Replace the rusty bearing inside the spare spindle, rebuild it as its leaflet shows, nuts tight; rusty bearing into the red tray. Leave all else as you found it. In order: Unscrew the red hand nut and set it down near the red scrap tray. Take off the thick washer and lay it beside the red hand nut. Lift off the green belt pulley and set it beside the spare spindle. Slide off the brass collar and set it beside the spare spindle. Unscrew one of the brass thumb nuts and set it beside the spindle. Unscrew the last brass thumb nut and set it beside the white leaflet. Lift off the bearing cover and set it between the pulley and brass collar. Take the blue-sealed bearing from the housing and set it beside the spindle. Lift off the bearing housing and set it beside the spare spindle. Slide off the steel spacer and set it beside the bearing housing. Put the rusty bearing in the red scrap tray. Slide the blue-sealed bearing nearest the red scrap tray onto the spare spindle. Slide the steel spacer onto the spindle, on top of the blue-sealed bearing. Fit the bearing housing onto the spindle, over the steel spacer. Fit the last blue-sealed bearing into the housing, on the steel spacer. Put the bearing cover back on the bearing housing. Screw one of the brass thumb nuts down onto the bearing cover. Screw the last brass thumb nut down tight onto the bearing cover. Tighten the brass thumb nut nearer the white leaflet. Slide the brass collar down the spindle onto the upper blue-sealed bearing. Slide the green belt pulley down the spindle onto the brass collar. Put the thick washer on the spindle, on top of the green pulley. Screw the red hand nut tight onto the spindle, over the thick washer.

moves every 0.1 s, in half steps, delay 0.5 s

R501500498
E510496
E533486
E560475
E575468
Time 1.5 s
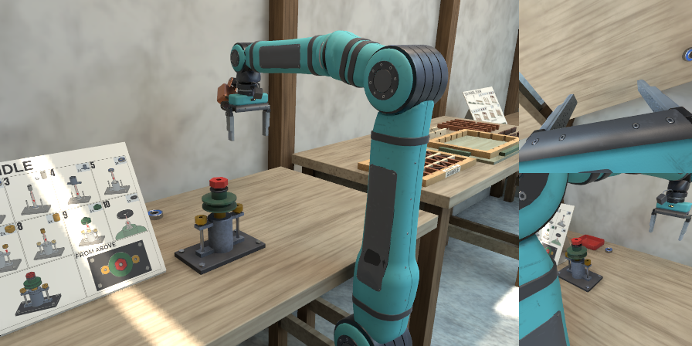C518 R491575563500600500416500445110

E567472
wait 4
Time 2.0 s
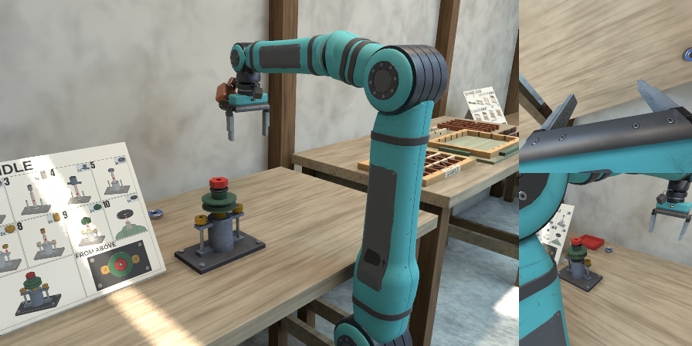C518 R491575563500600500416500445110

hold
hold
hold
B498502500
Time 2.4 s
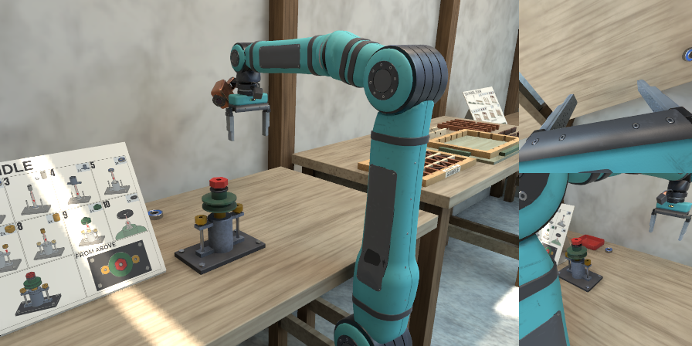C518 R491575563500600500416500445110

B490508500
B479517500
B467526500
B459533500
B453538501
B451540501
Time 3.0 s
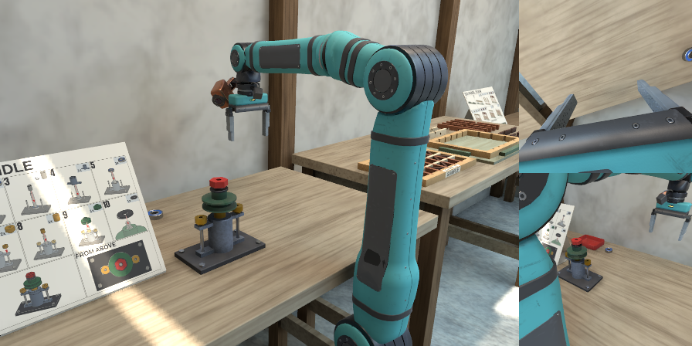C518 R491575562500600500416500445110

B452539501
B456536500
B464529500
B474521500
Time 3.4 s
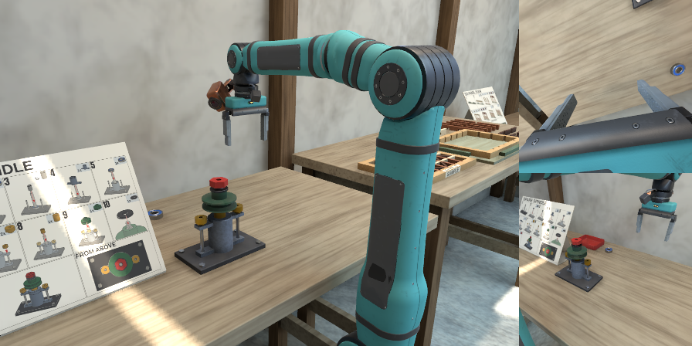C518 R489575545500600500416500445110

B487511500
hold
hold
hold
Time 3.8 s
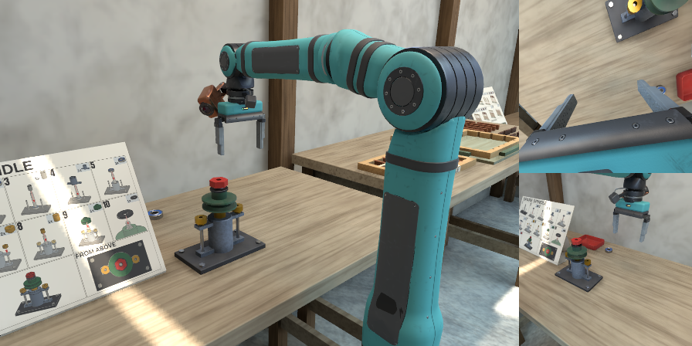C518 R487575521500600500416500445110

hold
R498484484500514500500
R494470470500532500460
R486460444500566500460
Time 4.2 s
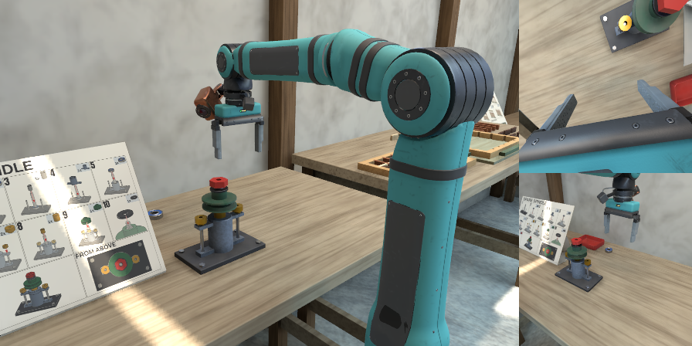C518 R486575515500600500416500445110

R481460422500596500460
R475468408500620500470
R475476403500632500500
R475486407500638500500
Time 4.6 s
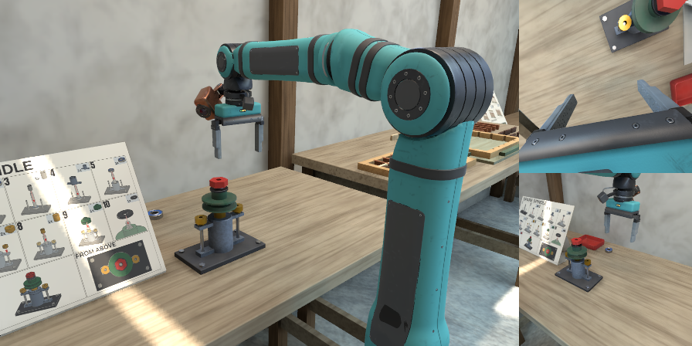C518 R486574514500600500415500447110

R477490408500640500500
R476496409500640500500
R476498406500638500500
R475506407500628500500
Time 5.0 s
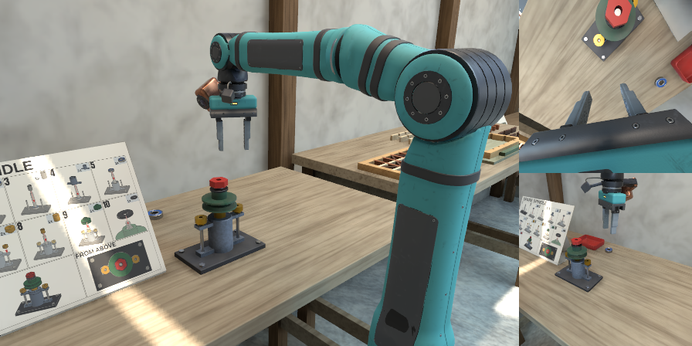C518 R483568503500600500400500492052

R476512411500614500500
R481518424500590500500
R486526439500566500500
R491524459497542501500
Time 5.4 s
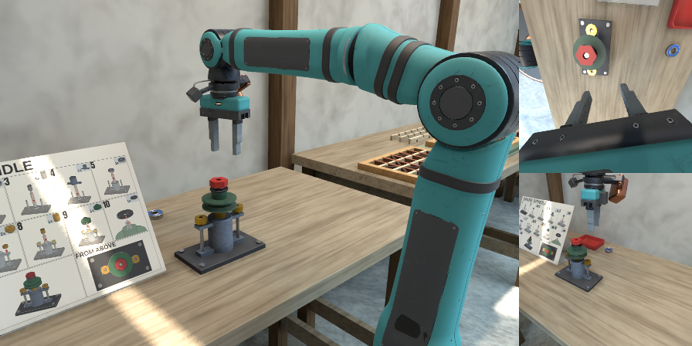C518 R479567490500600500420500560052

hold
hold
R501504496500502500500
hold
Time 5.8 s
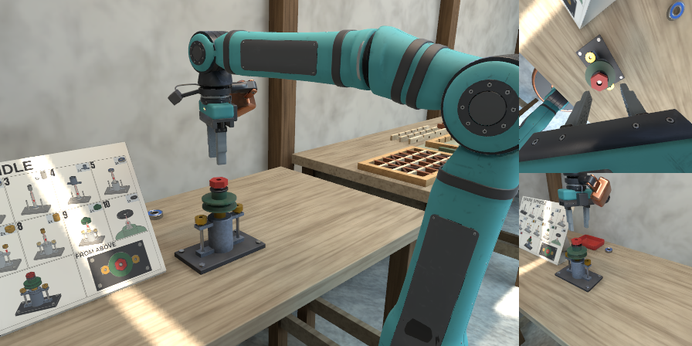C518 R475569477500600501467499594052

hold
hold
hold
hold
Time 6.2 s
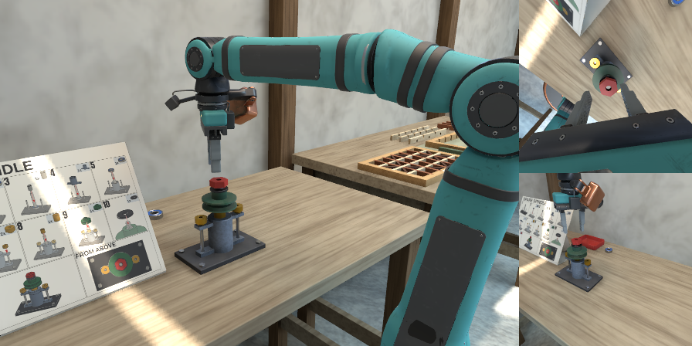C518 R474571473500600500480500598052

R507514506
R512528509
R514544511
R511554506
R507552504
R504544501
R502530498
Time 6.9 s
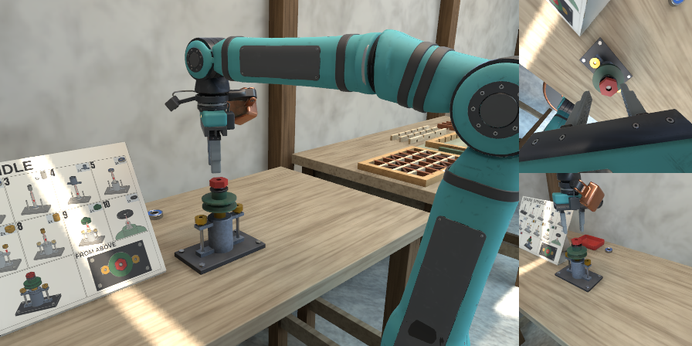C518 R475571473500600500480500598052

R500516498500498500460
R500508498500498500460
R500502498500500500460
R500502498500500500490
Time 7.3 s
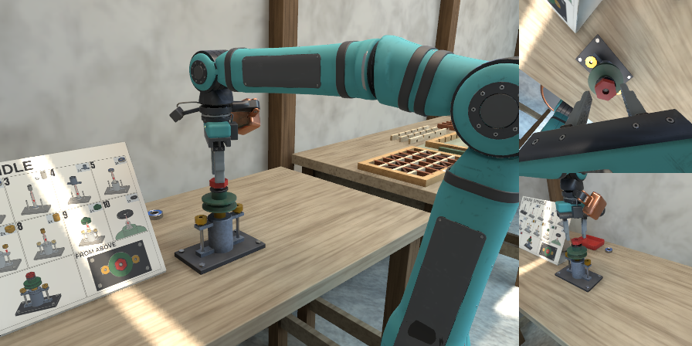C518 R476578475500600500480500598052

R500502498500500500490
R500502498500500500490
hold
hold
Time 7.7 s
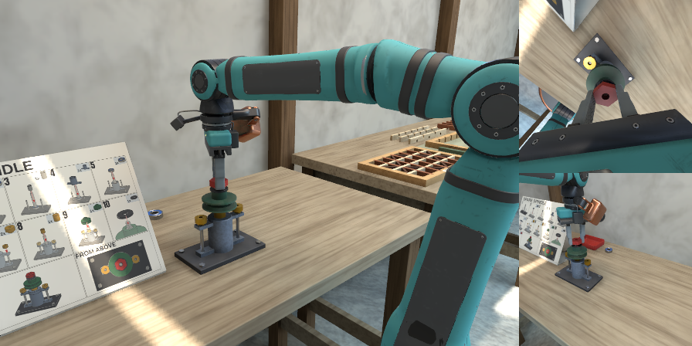C518 R476582475500600500479500598036

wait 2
R500502498500454500500
R500502498500406500500
R500500498500364500500
R501500498500346500500
R501500498500340500500
R501500499500340500500
R502500499500340500500
R502498499500340500500
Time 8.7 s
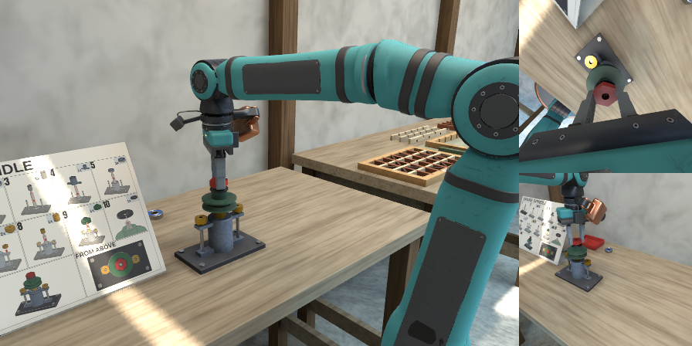C518 R476582475500600500465500594035

R500498498500340500500
R500498498500338500500
R500498498500338500500
R501496498500338500500
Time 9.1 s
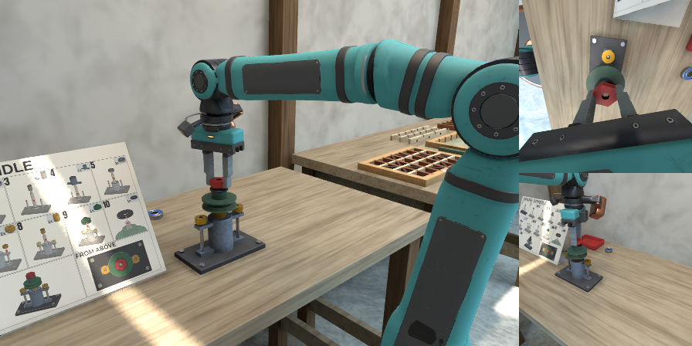C518 R476582475500600500408500539035

R501496498500340500500
R502496499500340500500
R502496499500340500500
R499496498500340500500
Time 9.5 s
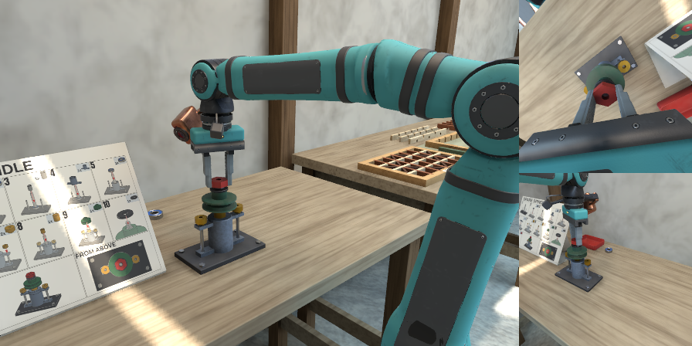C518 R476582475500600500409500458035

R500496498500340500500
R500496498500340500500
R501496498500338500500
R501496498500338500500
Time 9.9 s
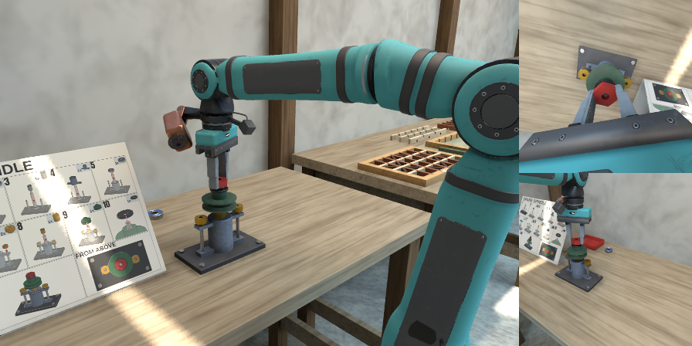C518 R476582475500600500471500404035

R501496499500338500500
R502496499500340500500
R501496497500346500500
R500496498500382500500
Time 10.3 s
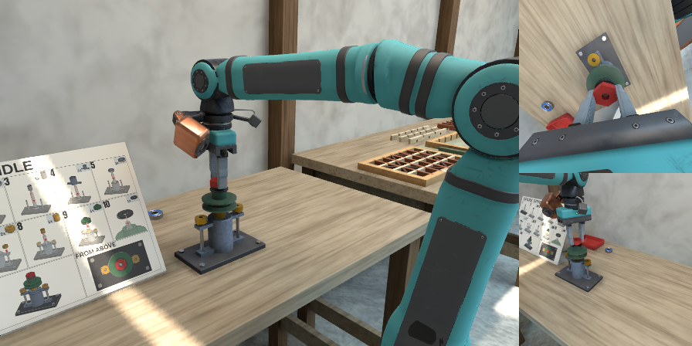C518 R476582475500600500551500414035

R500496498500428500500
hold
R501496498500488500500
hold
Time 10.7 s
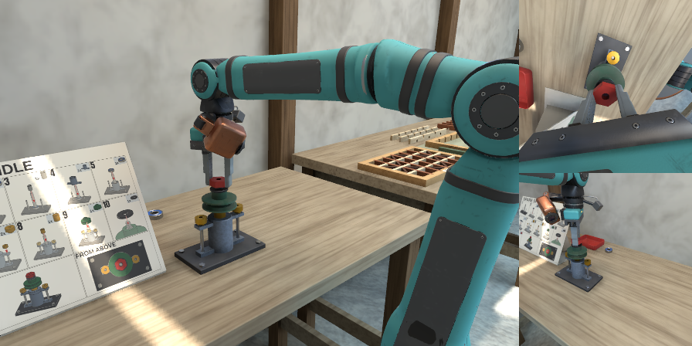C518 R476582475500600500598500482035

hold
hold
R501496498500500500517
hold
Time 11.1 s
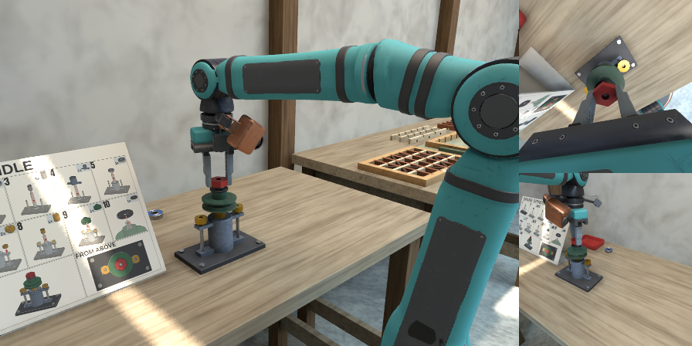C518 R476582475500600500595500531035

hold
hold
R501502498500506500500
R501502498500542500500
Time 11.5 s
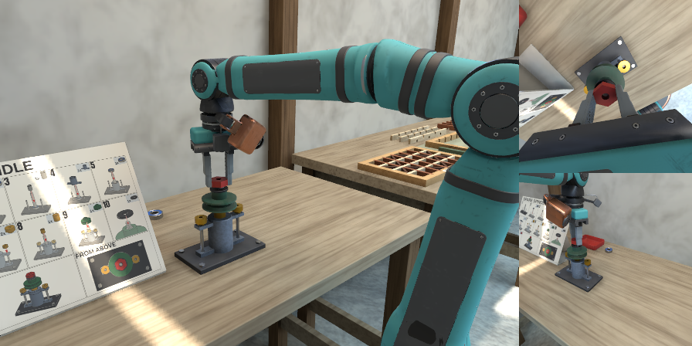C518 R476582475500600500594500533035

R501502498500586500500
R502502501500626500500
R502500500500648500500
R502500500500656500500
R502500498500658500500
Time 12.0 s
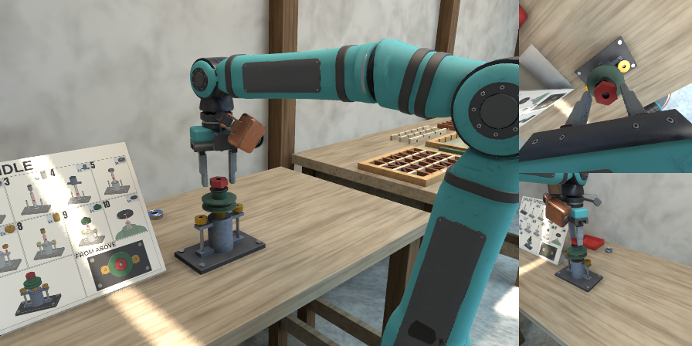C518 R476581475500600500594500533052

R501502497500658500500
R502502499501658502500
R501502499501660501500
R501500498502660501500
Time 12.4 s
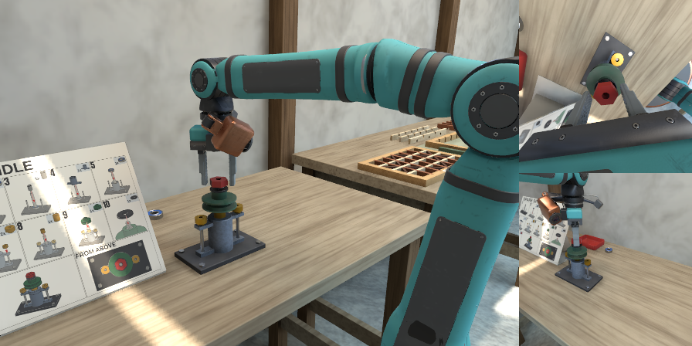C518 R476581475500600500598500482052

R501500498500660500500
R500500498500658500500
R500502500500658500500
R502502499502658499500
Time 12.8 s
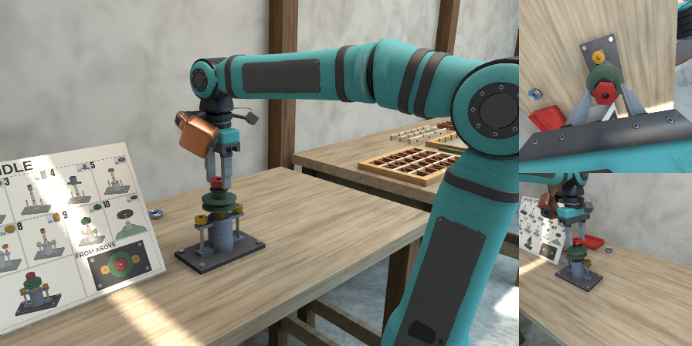C518 R476581475500600500553500415052

R502502499503660501500
R502500499501660502500
R501500498502660501500
R501500498500658500500
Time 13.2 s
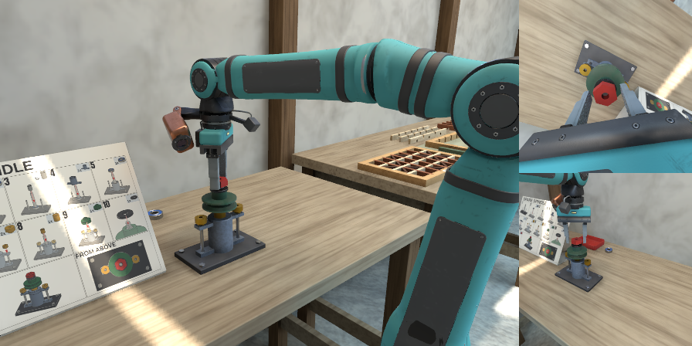C518 R476581475500600500473500404052

R501502498500658500500
R500502498500658500500
R500502498500660500500
R502500499499660498500
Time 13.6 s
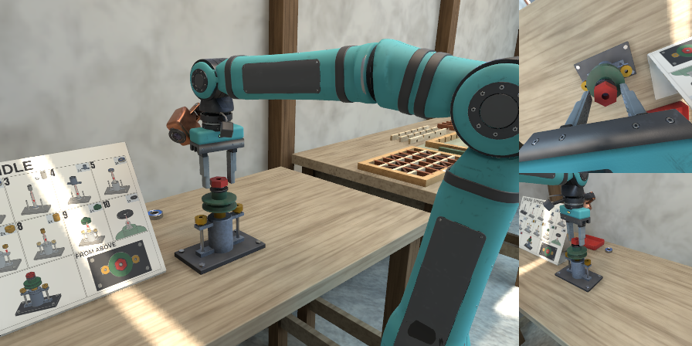C518 R476581475500600500411500455052

R502500499499660498500
R501500499500658497500
R501502498501656498500
R501502498501626498500
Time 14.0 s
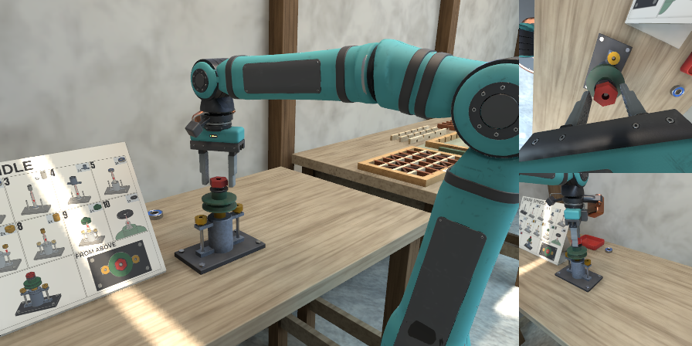C518 R476582475500600500407500536052

R500502500500582500460
R500500500500540500460
R500500500500514500460
R502500498500504500490
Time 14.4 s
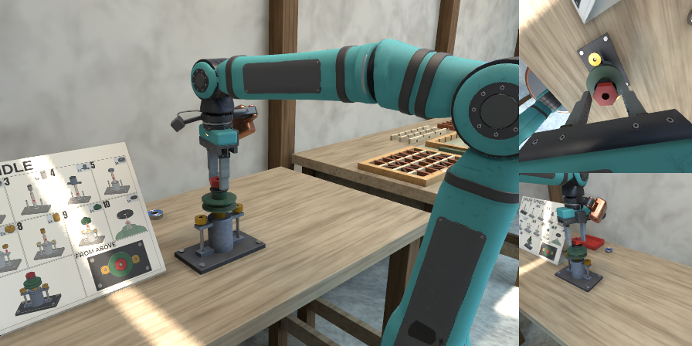C518 R476582475500600500464500593052

R502500498500498500490
R502500498500466500490
R502500498500422500500
R502500498500380500500
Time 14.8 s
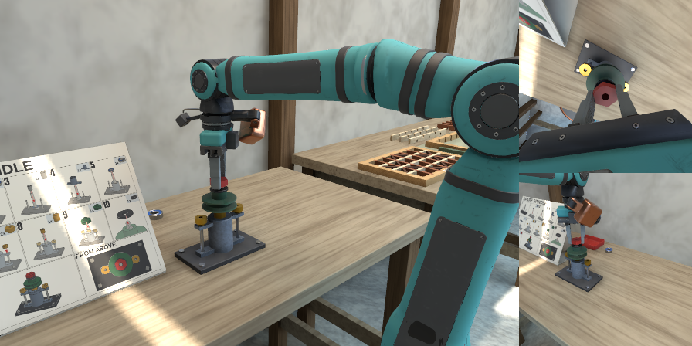C518 R476582475500600500517500599036

R502500498500356500500
R500500498500346500500
R501500498500342500500
R501498498500340500500
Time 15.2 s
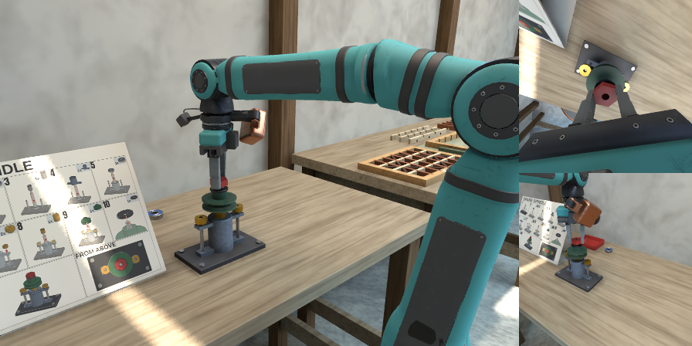C518 R476582475500600500516500599035

R501498498500340500500
R502498499500340500500
R502498499500342500500
R500498500500342500500
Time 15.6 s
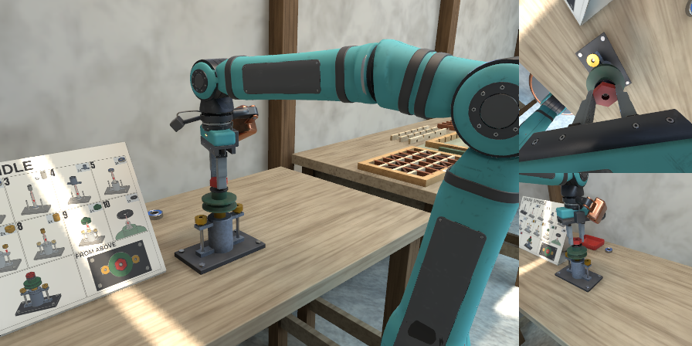C518 R476582475500600500452500588035

R500496500500342500500
R500496498500340500500
R501496498500340500500
R501496498500340500500
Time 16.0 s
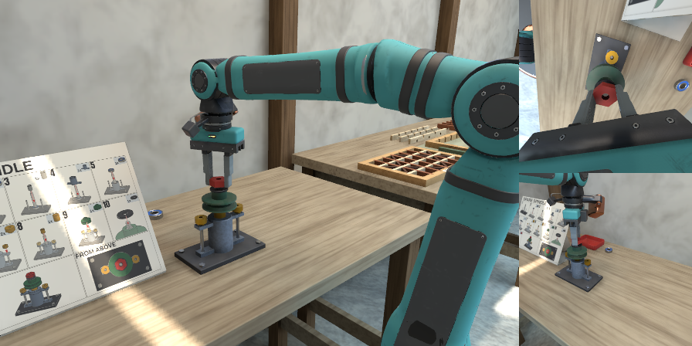C518 R476582475500600500403500524035

R501494499500340500500
R500494500500340500500
R499494498500340500500
R500494498500342500500
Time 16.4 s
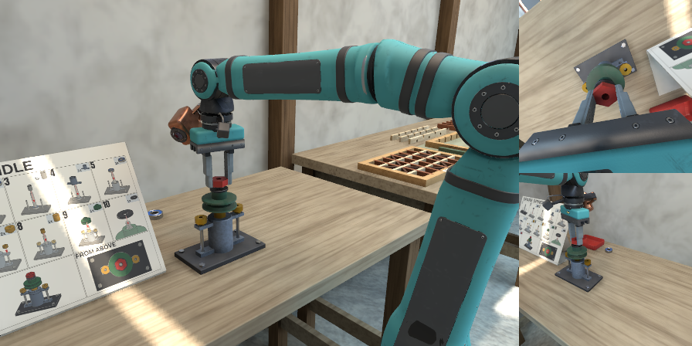C518 R476582475500600500417500445035

R500494498500342500500
R501494498500342500500
R501494498500340500500
R501494498500340500500
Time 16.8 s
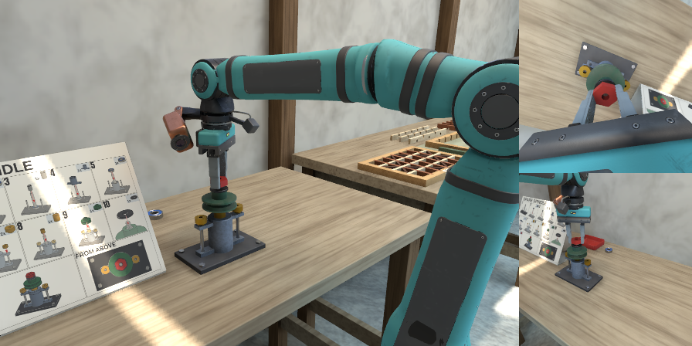C518 R476581475500600500485500401035

R500494497500340500500
R501494497500340500500
R499494498500366500500
R500496498500410500500
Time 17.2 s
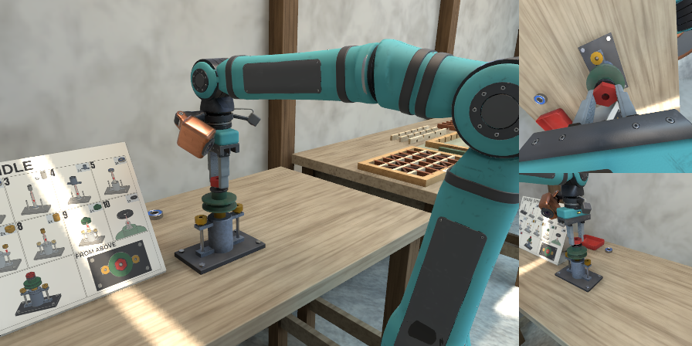C518 R476581475500600500563500422035

hold
hold
hold
hold
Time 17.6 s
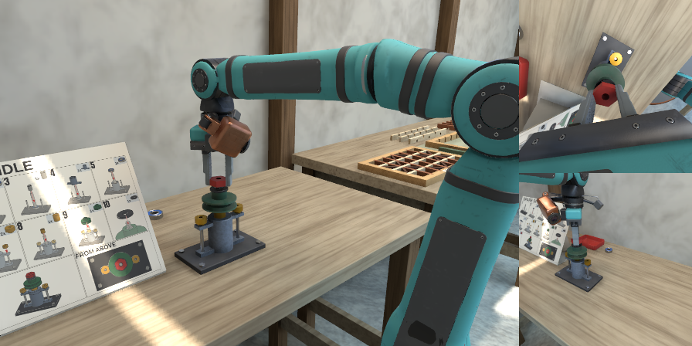C518 R476581475500600500600500494035

hold
R501496498500500500517
hold
hold
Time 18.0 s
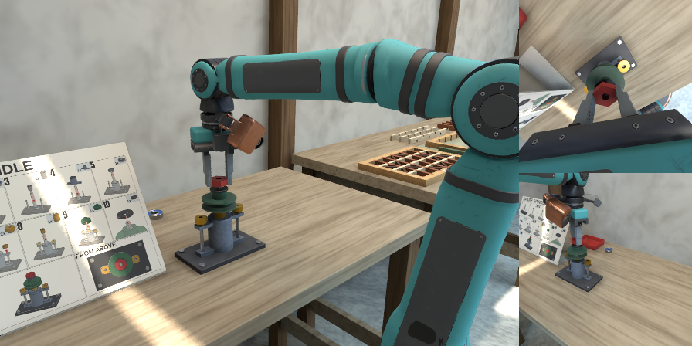C518 R476581475500600500595500532035

hold
R501500498500526500500
R501500498500570500500
R501500498500612500500
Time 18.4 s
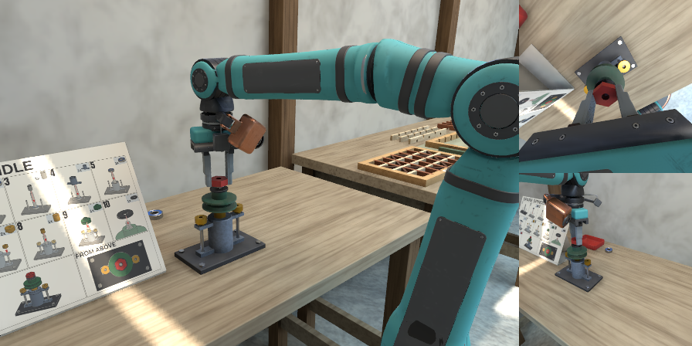C518 R476581475500600500594500533046

R502502499500640500500
R502502500500652500500
R502502500500658500500
R502500499500660500500
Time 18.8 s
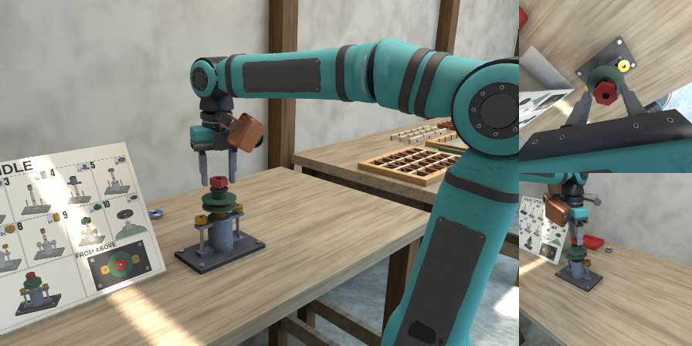C518 R476581475500600500596500529052

R502500499500660500500
R501500499501660501500
R501502498502658501500
R501502498502658501500
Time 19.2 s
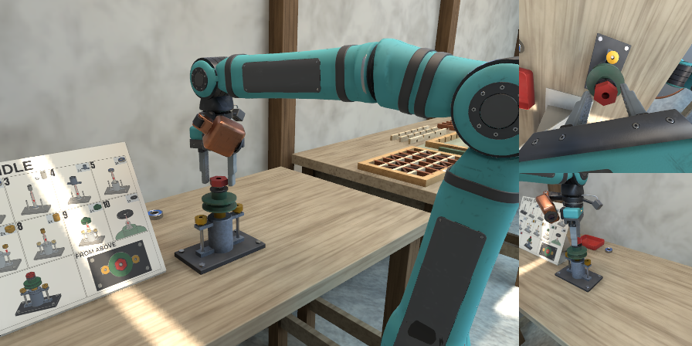C518 R476581475500600500592500460052

R500502498500658500500
R500500498500660500500
R500500498500660500500
R502500499501660502500
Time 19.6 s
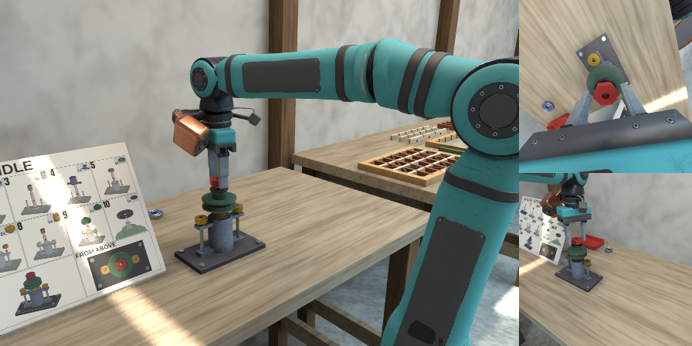C518 R476581475500600500532500405052

R502500499503658500500
R501502499503658500500
R501502498501658498500
R501502498500660500500
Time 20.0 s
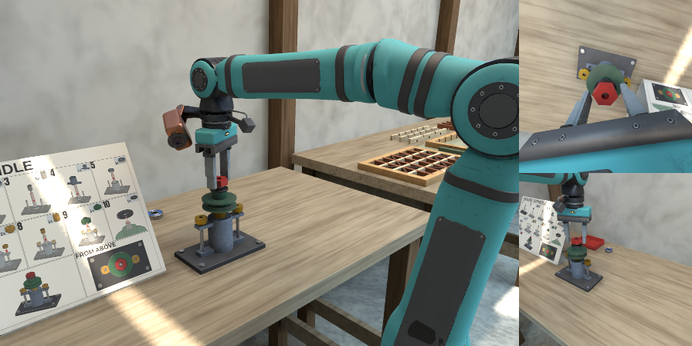C518 R476581475500600500452500412052

R500500498500660500500
R502500498500660500500
R502500499500658500500
R502502499500658500500
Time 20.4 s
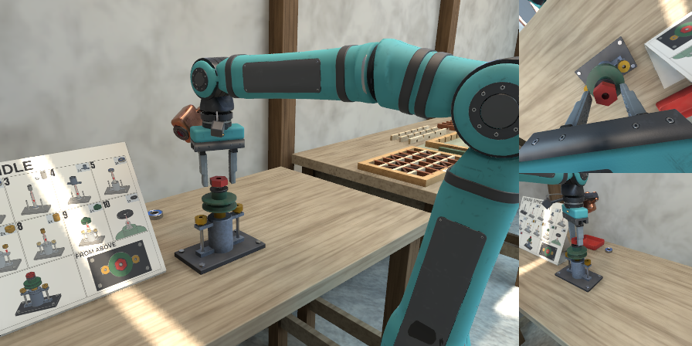C518 R476581475500600500403500476052

R500502500502658499500
R500502500501660498500
R501500498501642498500
R500500498500600500500
